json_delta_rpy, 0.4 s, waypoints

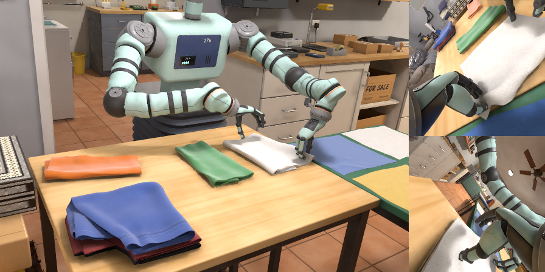R 453 30 855, 15 38 -91, -3 93 38, 65, tips 12 1 104, 18 78 105, 3 79 105. L 624 114 827, -4 17 -98, -20 96 18, 19, tips 13 -24 104, 18 -55 106, 4 -55 105. Base. Camera 1405 -752 1311, -79 49 -37, 51 86 6

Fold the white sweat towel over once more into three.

{"right": {"position": {"x": 0.0, "y": -0.2, "z": 0.0}, "thumb": {"thumb_x": 0.0, "thumb_y": -0.3, "thumb_z": 0.0}, "index": {"index_x": -0.1, "index_y": 0.1, "index_z": 0.0}, "middle": {"middle_x": 0.1, "middle_y": 0.2, "middle_z": 0.0}}, "left": {"position": {"x": 0.4, "y": -0.1, "z": 0.1}, "grip": 0.33, "thumb": {"thumb_x": 0.0, "thumb_y": 4.2, "thumb_z": -0.1}, "index": {"index_x": 0.0, "index_y": -4.2, "index_z": 0.0}, "middle": {"middle_x": 0.0, "middle_y": -4.3, "middle_z": 0.0}}}
